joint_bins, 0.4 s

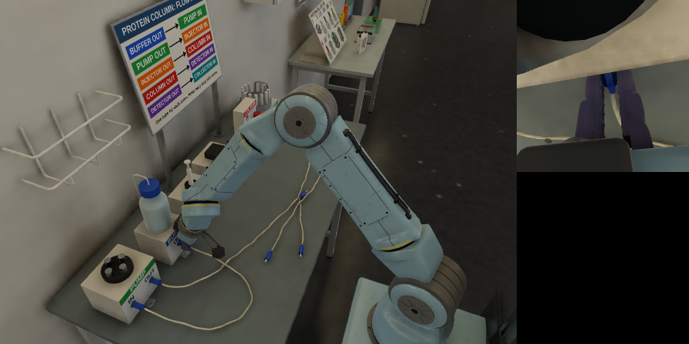R joints 16 41 23 108 -55 21 39, 624 3 56, 36 0 -93, 0 -100 0, 12. Torso joints 527. Base. Camera 192 491 821, 31 -70 -64, -92 -39 -2

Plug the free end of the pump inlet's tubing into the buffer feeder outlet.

129 131 130 123 129 132 123 0 128 128 128 128
